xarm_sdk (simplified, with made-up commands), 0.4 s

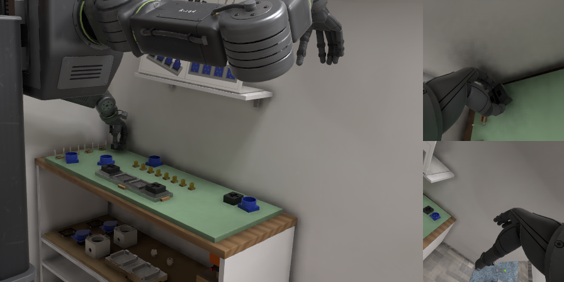R 400 -404 455, 0 0 -100, 100 0 0, 81, tips 13 -10 103, 18 89 104, 3 90 105, -11 90 102, -24 88 86. L 577 468 48, 1 0 -100, -90 -44 -1, 35, tips 13 -15 104, 20 -63 105, 5 -63 105, -8 -34 52, -17 -33 46. Base. Camera -501 -945 550, 72 64 -26, 68 -73 6
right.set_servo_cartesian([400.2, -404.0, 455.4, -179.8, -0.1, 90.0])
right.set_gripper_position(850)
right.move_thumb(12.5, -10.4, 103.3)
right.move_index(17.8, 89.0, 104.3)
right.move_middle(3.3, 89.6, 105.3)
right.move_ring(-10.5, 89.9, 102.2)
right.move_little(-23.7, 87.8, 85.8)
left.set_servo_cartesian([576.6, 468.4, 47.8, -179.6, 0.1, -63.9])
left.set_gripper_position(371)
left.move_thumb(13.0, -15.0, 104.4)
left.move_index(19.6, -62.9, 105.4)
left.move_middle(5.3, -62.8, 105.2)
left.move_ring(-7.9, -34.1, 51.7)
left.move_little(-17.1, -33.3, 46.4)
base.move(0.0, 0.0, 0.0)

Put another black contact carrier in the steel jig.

right.set_servo_cartesian([399.4, -403.9, 455.7, -179.9, -0.1, 90.0])
left.set_servo_cartesian([537.1, 395.9, 71.8, -178.8, -1.6, -70.4])
left.set_gripper_position(214)
left.move_thumb(13.9, -30.1, 101.5)
left.move_index(18.9, -54.8, 104.2)
left.move_middle(5.0, -54.9, 103.2)
left.move_ring(-8.9, -34.0, 49.2)
left.move_little(-17.2, -33.3, 44.0)
base.move(-0.1, 0.1, 0.0)
